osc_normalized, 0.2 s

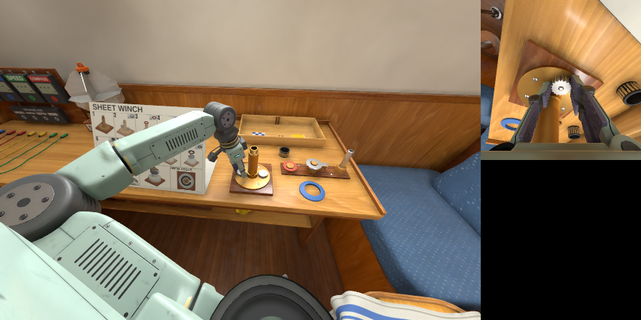R 622 216 897, 20 -17 -96, 65 76 0, 35. Base. Camera 232 35 1340, 67 31 -67, 42 -91 0

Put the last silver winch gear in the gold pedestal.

[0.000, 0.001, -0.004, 0.000, 0.000, 0.000, 0.08, 0.000, 0.000, 0.000]
